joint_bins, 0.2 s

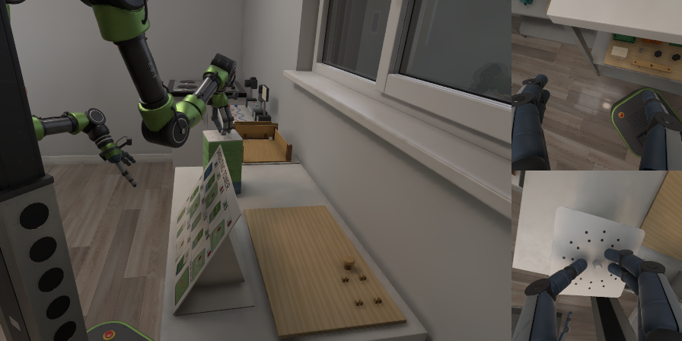R joints -6 16 103 23 -100 124, 566 -157 1127, 1 -21 -98, -38 -91 19, 25, tips 0 -22 144, 12 19 146, -12 23 147. L joints 2 -26 110 40 -87 33, 360 131 947, 51 -19 -84, -60 -77 -19, 126, tips 0 75 145, 12 -74 147, -12 -74 147. Torso joints 834. Base. Camera -433 -860 1513, 80 44 -41, 50 -86 5

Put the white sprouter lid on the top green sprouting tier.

128 131 132 128 122 131 70 128 127 128 128 128 128 128 128 128 128 128 128 128 128 128 255 128 128 128 128 128 128 128 128 128 128 128 128 128
